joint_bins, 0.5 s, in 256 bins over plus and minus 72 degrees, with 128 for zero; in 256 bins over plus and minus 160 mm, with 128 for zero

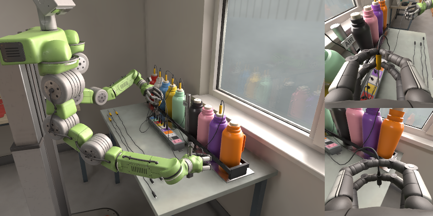R joints 32 -15 62 43 94 -85 20, 615 -273 164, 75 58 -33, 65 -74 19, 0, tips 18 -6 130, 18 5 130, -18 10 128, -18 -10 128. L joints 37 -17 76 47 107 -123 50, 541 265 247, 50 -73 -46, -85 -53 -9, 2, tips 19 8 146, 18 -9 146, -18 -12 146, -18 12 146. Torso joints 684. Base. Camera 234 -1089 791, 22 89 -39, 97 -24 -1

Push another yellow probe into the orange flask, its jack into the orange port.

131 136 119 124 152 148 123 0 128 128 128 128 128 128 128 128 128 128 128 128 111 125 128 138 125 164 128 0 128 128 128 128 128 128 128 128 128 128 128 128 128 128 128 128
